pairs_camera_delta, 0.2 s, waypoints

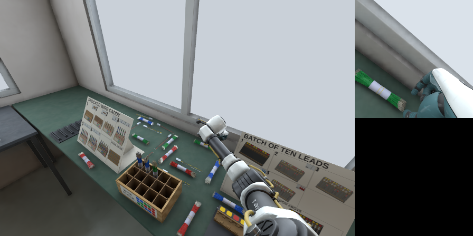R 224 144 899, -3 84 54, 55 -44 71, 19, tips 15 23 124, 15 71 126, 6 43 74, -10 40 66, -22 39 60. Base. Head -40 32. Camera 1466, 2 -83 -55

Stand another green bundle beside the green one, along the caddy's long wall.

position x=+7 y=-2 z=+3 rotation rx=+0.1 ry=+0.7 rz=+0.1 grip=-1 thumb thumb_x=-1 thumb_y=-1 thumb_z=+1 index index_x=+0 index_y=+0 index_z=+0 middle middle_x=+0 middle_y=+0 middle_z=+0 ring ring_x=+0 ring_y=+1 ring_z=-1 little little_x=+0 little_y=+0 little_z=+0 | base forward=+0 left=+0 turn_left=+0.0 | head pan=+0.1 tilt=+0.0
